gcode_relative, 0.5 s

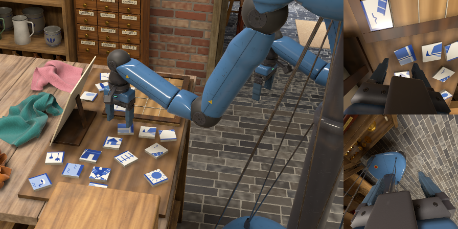R 220 -230 61, 0 0 -100, 0 -100 0, 94. L 515 261 63, 0 0 -100, -99 -12 0, 66. Base. Camera -351 1268 983, 45 -69 -56, -82 -57 5

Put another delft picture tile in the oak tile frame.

T2 G91 G1 X-25.9 Y62.3 Z-9.9 A-0.3 B-0.1 C17.7 S65.8
